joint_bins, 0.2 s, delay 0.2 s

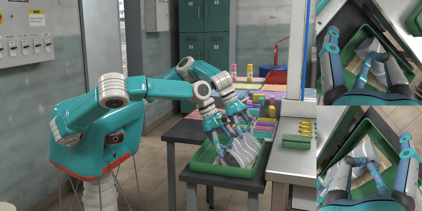R joints 134 42 -111 73 -70 61 49, 655 -112 83, 46 4 -89, -89 -7 -46, 0, tips 0 -12 121, 79 0 120, 0 2 119, -79 0 120. L joints 132 36 -109 65 -71 66 55, 670 99 84, 46 3 -89, 88 5 46, 0, tips 0 11 125, 79 0 120, 0 -2 126, -81 0 119. Torso joints 189. Base. Camera 973 -1194 509, -46 86 -24, 89 46 -3

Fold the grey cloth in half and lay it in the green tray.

127 127 128 128 130 132 127 1 128 128 128 128 128 128 128 128 128 128 128 128 129 126 124 127 135 129 125 0 128 128 128 128 128 128 128 128 128 128 128 128 128 128 128 128
